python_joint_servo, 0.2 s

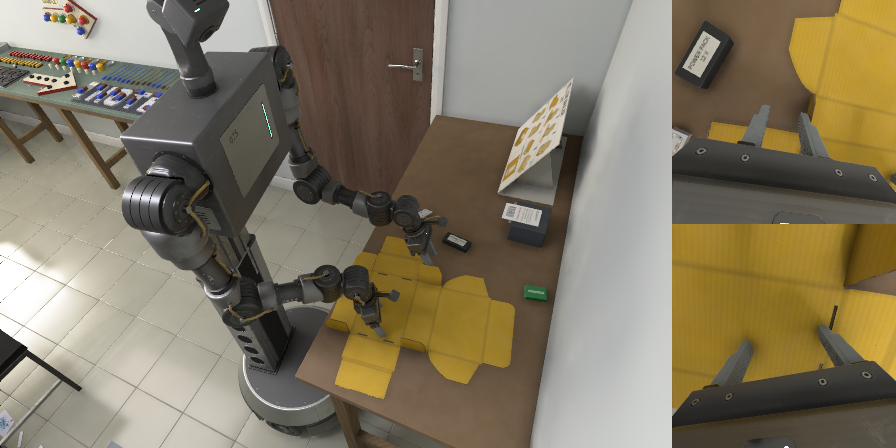R joints 0 -2 -35 84 17 -71 -2, 408 -53 797, 24 9 -97, 33 -94 0, 91. L joints 6 -5 -11 85 13 -69 -4, 523 169 845, 39 -5 -92, -3 -100 4, 40. Torso joints 943. Base. Camera 619 -680 1944, -29 62 -73, 95 30 -13
right.servo_j([0.006, -0.041, -0.604, 1.470, 0.290, -1.232, -0.027])
right.gripper.move(0.091)
left.servo_j([0.102, -0.083, -0.190, 1.491, 0.234, -1.197, -0.077])
left.gripper.move(0.040)
torso.move(0.943)
base.move(0.000, 0.000, 0.000)

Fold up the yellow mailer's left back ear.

right.servo_j([0.010, -0.044, -0.602, 1.448, 0.289, -1.216, -0.024])
right.gripper.move(0.092)
left.servo_j([0.141, -0.115, -0.275, 1.389, 0.294, -1.171, -0.049])
